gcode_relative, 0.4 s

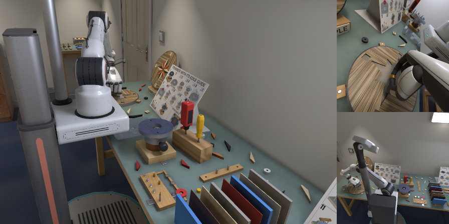R 296 517 842, -2 10 -100, 0 -100 -10, 0, tips 25 50 154, 26 79 157, 9 64 89, -15 61 80, -31 59 72. Base. Camera -112 -1015 1434, 43 80 -41, 89 -45 4

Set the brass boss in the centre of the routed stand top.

G91 G1 X0.6 Y-5.9 Z1.5 A-4.4 B-0.5 C0.1 S5.3
M100 (thumb) -0.2 -5.5 0.4
M100 (index) -0.3 5.3 0.5
